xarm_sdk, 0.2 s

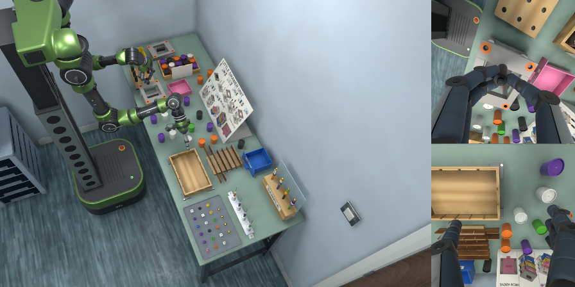R 458 -385 179, 0 0 -100, -9 100 0, 126, tips 0 -75 146, 12 74 147, -12 74 147. L 418 87 168, 1 1 -100, 94 34 1, 9, tips 0 13 144, 12 -14 146, -12 -12 146. Base. Camera 140 -1304 1669, 27 46 -84, 91 -40 7
right.set_servo_cartesian([458.2, -384.5, 178.8, 179.8, -0.1, -175.0])
right.set_gripper_position(850)
right.move_thumb(0.0, -74.9, 145.6)
right.move_index(11.5, 73.7, 146.7)
right.move_middle(-11.5, 73.7, 146.7)
left.set_servo_cartesian([418.3, 87.5, 168.2, 179.6, -0.2, 109.8])
left.set_gripper_position(58)
left.move_thumb(0.0, 12.5, 144.2)
left.move_index(11.5, -13.9, 145.9)
left.move_middle(-11.5, -12.4, 146.1)
base.move(0.0, 0.0, 0.0)

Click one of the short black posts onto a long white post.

right.set_servo_cartesian([458.2, -384.6, 178.7, 179.7, 0.0, -175.0])
right.move_index(11.5, 73.6, 146.8)
right.move_middle(-11.5, 73.6, 146.8)
left.set_servo_cartesian([395.2, 21.7, 175.7, 179.9, 0.0, 109.8])
left.set_gripper_position(0)
left.move_thumb(0.0, -6.3, 135.2)
left.move_index(11.5, 2.0, 138.6)
left.move_middle(-11.5, 2.4, 139.3)
